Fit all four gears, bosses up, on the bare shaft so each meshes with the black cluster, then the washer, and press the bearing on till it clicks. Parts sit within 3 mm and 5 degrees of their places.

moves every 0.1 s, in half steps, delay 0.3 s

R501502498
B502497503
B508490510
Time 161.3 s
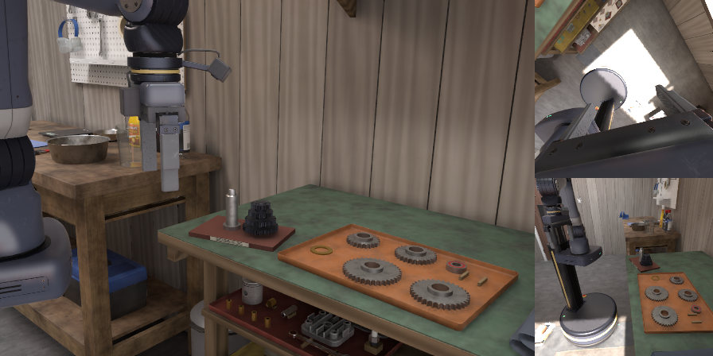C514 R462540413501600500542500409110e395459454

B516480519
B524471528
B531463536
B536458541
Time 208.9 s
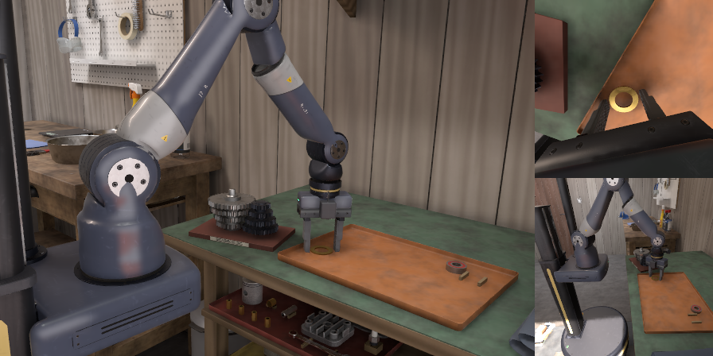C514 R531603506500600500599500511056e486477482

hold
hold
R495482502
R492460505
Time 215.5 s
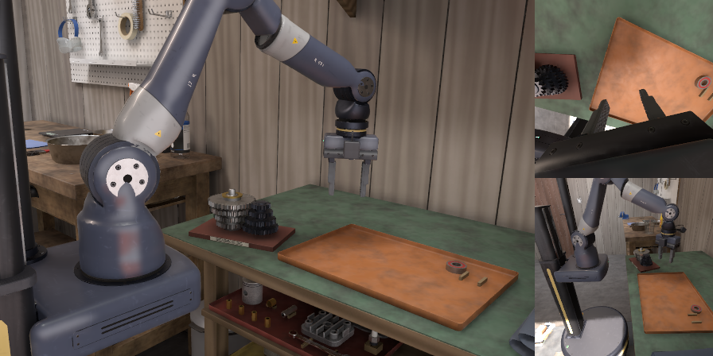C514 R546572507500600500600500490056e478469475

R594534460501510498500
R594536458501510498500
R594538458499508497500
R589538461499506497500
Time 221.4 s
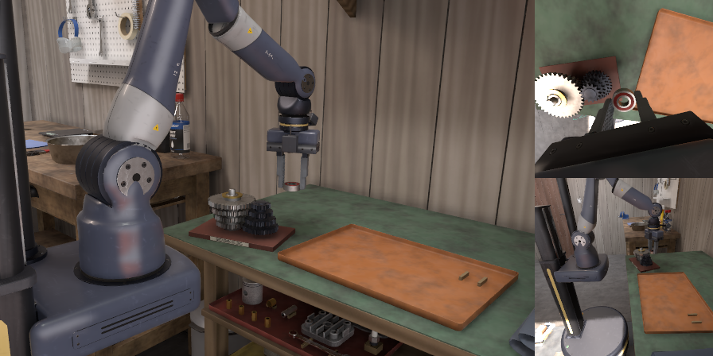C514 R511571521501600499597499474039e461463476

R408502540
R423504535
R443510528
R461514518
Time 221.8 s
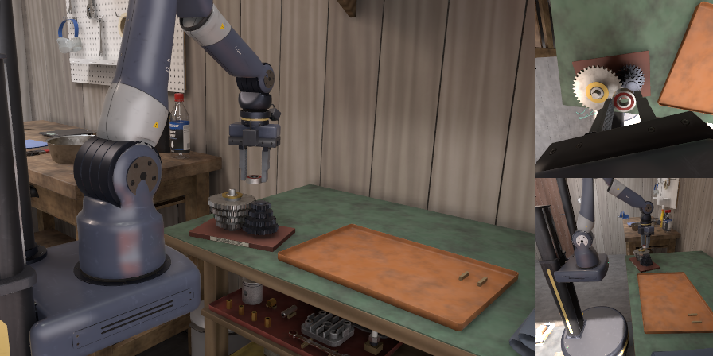C514 R489569530500600499597499474039e452460475

R479520509
R492520504
R497516501
hold
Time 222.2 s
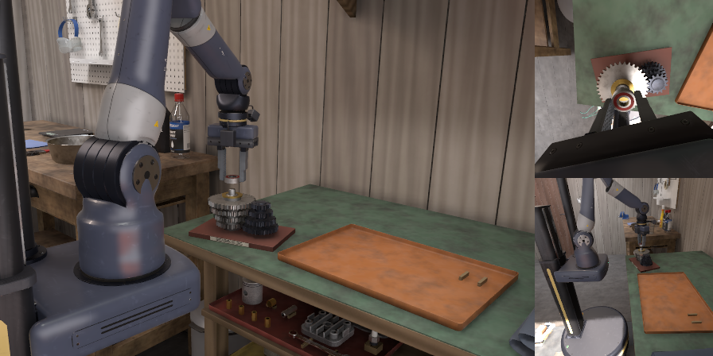C514 R478571535500600500597500474039e448460477

R499504502
hold
hold
hold
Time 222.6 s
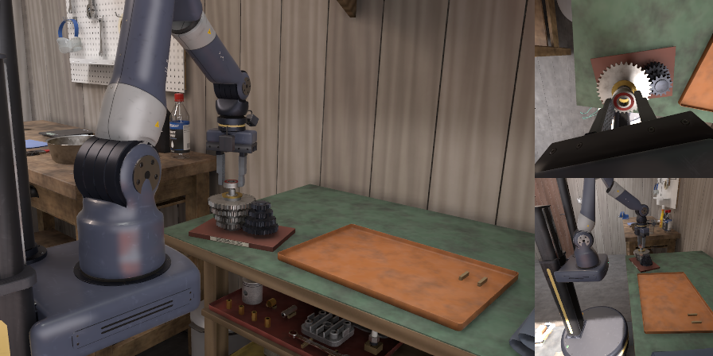C514 R478574535500600500597500474039e449461479

hold
hold
R499504502
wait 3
R498504499
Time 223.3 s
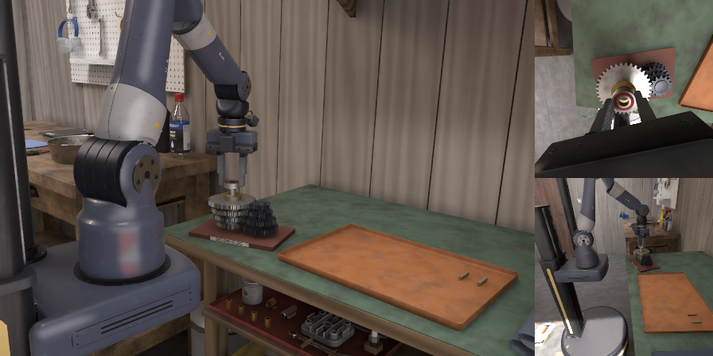C514 R479574535500600500597500474039e449461479

R500508500
R499514502
R497518501
R497518501
R499518502
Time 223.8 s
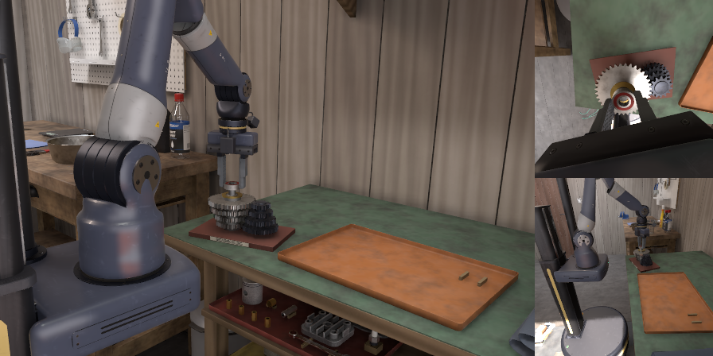C514 R479575535500600500597500474039e449461480

R499512502
hold
hold
R497502501
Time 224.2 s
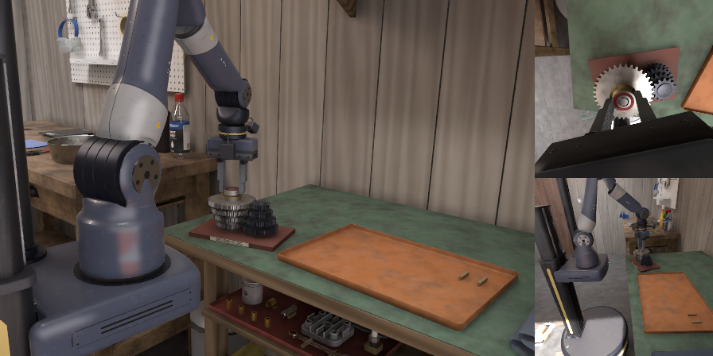C514 R479579535500600500597500474039e450462482

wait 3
R497502501500500500510
R497502501500500500508
hold
hold
R497500501
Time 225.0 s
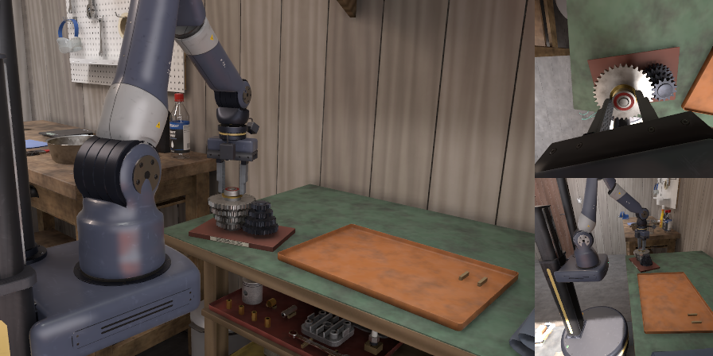C514 R479579535500600500597500474047e450462482

R500494500
R500488500
R497486501
R497490503
hold
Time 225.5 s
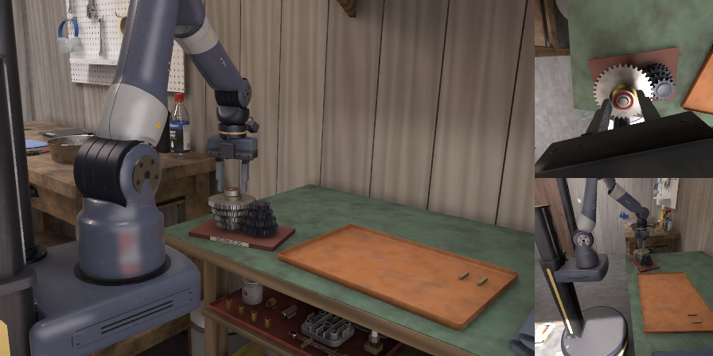C514 R479578535500600500597500474047e450462482

hold
R498502499500500500474
hold
hold
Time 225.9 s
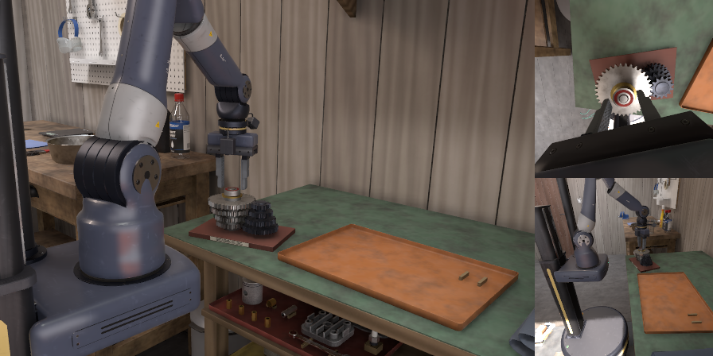C514 R479576535500600500597500474047e450461480

hold
hold
hold
hold
